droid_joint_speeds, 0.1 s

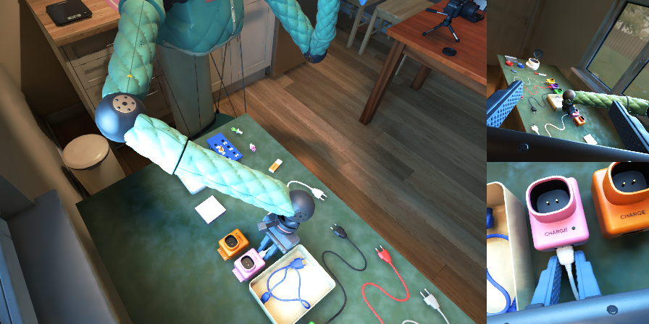R joints 83 50 -108 80 -113 86 137, 840 -541 21, -9 -48 -87, -98 19 0, 19. L joints 34 19 -10 143 -129 74 23, 613 73 505, 64 -76 -7, -73 -64 24, 110. Torso joints 673. Camera 998 -830 914, -39 45 -80, 75 66 1

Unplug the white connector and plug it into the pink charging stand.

[0.00, 0.03, 0.00, 0.01, -0.01, -0.01, -0.02, 0.92, 0.01, -0.01, -0.01, 0.00, -0.01, 0.00, 0.00, 0.00, 0.000]
